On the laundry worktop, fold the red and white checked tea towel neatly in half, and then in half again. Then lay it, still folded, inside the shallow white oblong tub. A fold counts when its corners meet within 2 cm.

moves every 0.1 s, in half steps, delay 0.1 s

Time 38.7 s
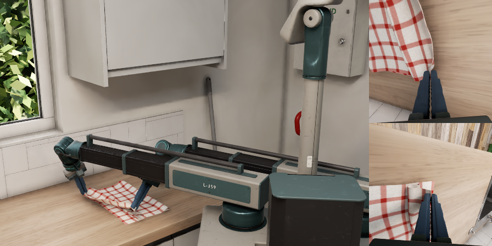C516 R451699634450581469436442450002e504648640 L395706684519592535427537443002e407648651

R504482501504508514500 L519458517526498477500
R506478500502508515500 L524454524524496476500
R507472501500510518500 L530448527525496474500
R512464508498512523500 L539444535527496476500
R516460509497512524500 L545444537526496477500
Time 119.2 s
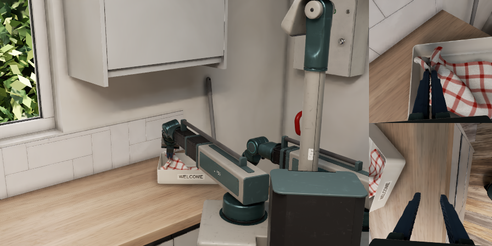C516 R549696677469584544546554429040e583643628 L481691747493576565600508501003e497643683

R520498529491514513500 L507500498494502524500
R526498537488516516500 L507500498491502532500
R529498539485518516500 L505498497491504535500
R532498539485518516500 L505494497489504536500
R536498538485518516500 L507492495488502535500
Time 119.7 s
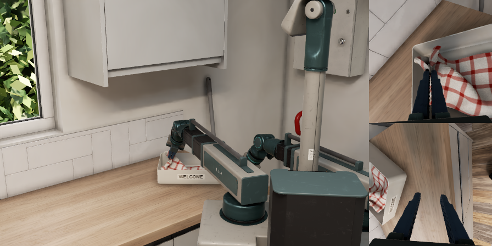C516 R555696687463584539526550417040e590643640 L483691747473576559593536496003e508643686

R539498537484518515500 L508488497488502535500
R542498537484520515500 L508484497488502535500
R545496537483520517500 L507482498488500535500
R550496534483520517500 L505478497486500533500
R551496532481520515500 L505476497486498533500
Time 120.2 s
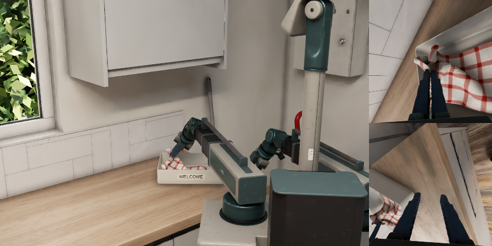C516 R567696697457584533504538408040e601643652 L484688747451571551578562489003e521643690

R553496531481520515500 L507472495486498533500
R558494531481522515500 L508466497486496533500
R563494529481522515500 L507464495488496535500
R568494526480522514500 L507460495486496533500
R572494524478522515500 L505456497488494535500
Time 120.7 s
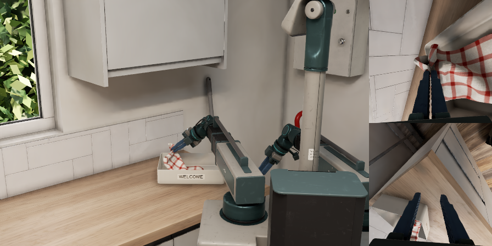C516 R581696705452583527484522404040e613643662 L486681746432560541559579483002e531643694

R574492523478520515500 L507450498488492535500
R562492515481516512500 L507446498491490535500
R546494509485512508500 L505444497491490535500
R524496503492508503500 L507440495491490535500
L507436495494490534500
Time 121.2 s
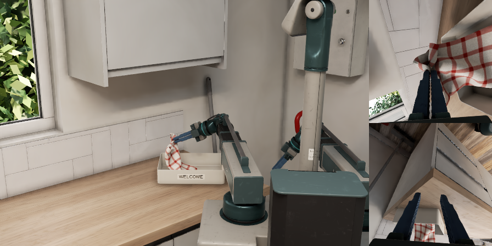C516 R596695710446582521468503405040e630643671 L488669746413540530534591477002e542643701

L507432495494488534500
L505432497495488533500
L506446500496492526500
L504462498498496517500
L501478496
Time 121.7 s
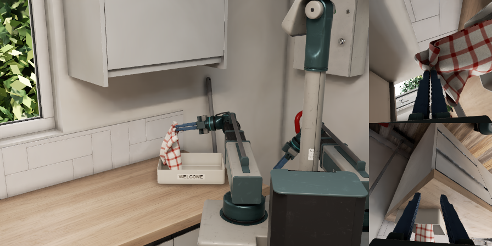C516 R597695710446582521467502406040e630643671 L489654746403516520511596474002e550643708

L500488497500498503500
hold
L501496499500500500500
hold
hold
